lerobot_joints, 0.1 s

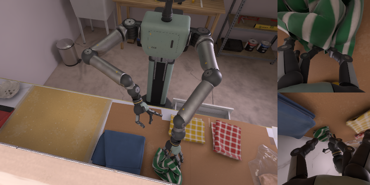R joints 84 36 -94 108 -46 -22 17, 599 -8 999, 45 45 -77, -70 71 0, 30, tips 0 -25 145, 23 102 129, 0 23 147, -23 103 129. L joints 94 14 -132 59 -43 12 -146, 727 167 872, 26 -4 -96, -35 -93 -5, 0, tips 0 13 144, 23 -80 144, 0 -4 145, -23 -79 145. Torso joints 788. Base. Camera 1103 48 1979, -59 -13 -79, -22 98 1
{"right_j1.pos": 84.5, "right_j2.pos": 36.5, "right_j3.pos": -94.1, "right_j4.pos": 108.4, "right_j5.pos": -46.4, "right_j6.pos": -22.1, "right_j7.pos": 17.1, "right_grip.pos": 24, "right_thumb_x.pos": 0.0, "right_thumb_y.pos": -24.8, "right_thumb_z.pos": 144.8, "right_index_x.pos": 23.0, "right_index_y.pos": 102.3, "right_index_z.pos": 129.2, "right_middle_x.pos": 0.0, "right_middle_y.pos": 23.0, "right_middle_z.pos": 146.6, "right_ring_x.pos": -23.0, "right_ring_y.pos": 102.8, "right_ring_z.pos": 129.0, "left_j1.pos": 93.7, "left_j2.pos": 13.5, "left_j3.pos": -131.6, "left_j4.pos": 58.8, "left_j5.pos": -43.5, "left_j6.pos": 12.3, "left_j7.pos": -146.4, "left_grip.pos": 0, "left_thumb_x.pos": 0.0, "left_thumb_y.pos": 13.1, "left_thumb_z.pos": 144.0, "left_index_x.pos": 23.0, "left_index_y.pos": -79.7, "left_index_z.pos": 144.2, "left_middle_x.pos": 0.0, "left_middle_y.pos": -4.4, "left_middle_z.pos": 145.2, "left_ring_x.pos": -23.0, "left_ring_y.pos": -78.7, "left_ring_z.pos": 144.8, "t1.pos": 788.3, "forward.pos": 0.0, "left.pos": 0.0, "turn_left.pos": 0.0}

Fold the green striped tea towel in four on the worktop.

{"right_j1.pos": 84.5, "right_j2.pos": 36.4, "right_j3.pos": -94.1, "right_j4.pos": 108.3, "right_j5.pos": -46.4, "right_j6.pos": -22.1, "right_j7.pos": 17.1, "right_grip.pos": 24, "right_thumb_x.pos": 0.0, "right_thumb_y.pos": -24.9, "right_thumb_z.pos": 144.7, "right_index_x.pos": 23.0, "right_index_y.pos": 102.5, "right_index_z.pos": 128.9, "right_middle_x.pos": 0.0, "right_middle_y.pos": 23.1, "right_middle_z.pos": 146.5, "right_ring_x.pos": -23.0, "right_ring_y.pos": 102.8, "right_ring_z.pos": 129.2, "left_j1.pos": 93.5, "left_j2.pos": 13.5, "left_j3.pos": -131.7, "left_j4.pos": 58.6, "left_j5.pos": -43.5, "left_j6.pos": 12.3, "left_j7.pos": -146.4, "left_grip.pos": 0, "left_thumb_x.pos": 0.0, "left_thumb_y.pos": -9.1, "left_thumb_z.pos": 132.4, "left_index_x.pos": 23.0, "left_index_y.pos": -77.4, "left_index_z.pos": 145.0, "left_middle_x.pos": 0.0, "left_middle_y.pos": 26.6, "left_middle_z.pos": 124.5, "left_ring_x.pos": -23.0, "left_ring_y.pos": -77.6, "left_ring_z.pos": 145.6, "t1.pos": 788.0, "forward.pos": 0.0, "left.pos": -0.1, "turn_left.pos": 0.0}
